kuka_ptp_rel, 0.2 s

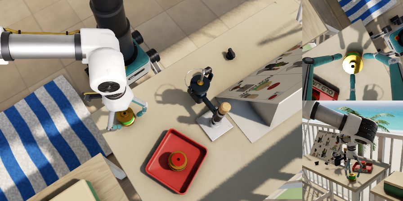R joints 56 51 -89 109 61 -74 -55, 489 -231 37, 0 0 -100, -45 89 0, 69, tips 0 -41 199, 36 21 200, -36 21 200. Torso joints 500. Camera 761 -292 796, -32 19 -93, 60 80 -4

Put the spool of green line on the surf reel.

GRIP(46.7)
SET_thumb({thumb_x 0.0, thumb_y 9.7, thumb_z 0.1})
SET_index({index_x -8.6, index_y -4.8, index_z 0.0})
SET_middle({middle_x 8.5, middle_y -4.9, middle_z 0.0})
